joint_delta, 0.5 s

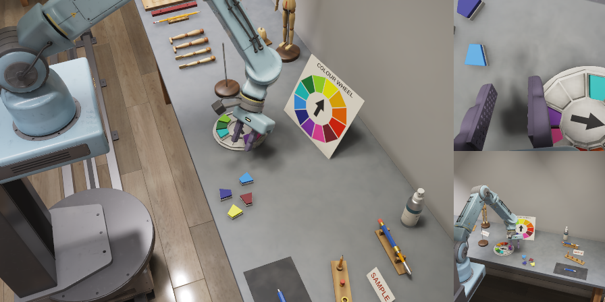R joints -3 62 -26 96 -11 58 -59, 494 -172 718, -46 -22 -86, -44 90 0, 35. Torso joints 467. Camera 271 -939 1576, 16 64 -75, 95 -32 -7

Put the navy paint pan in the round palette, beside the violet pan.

R517466490621447284440500
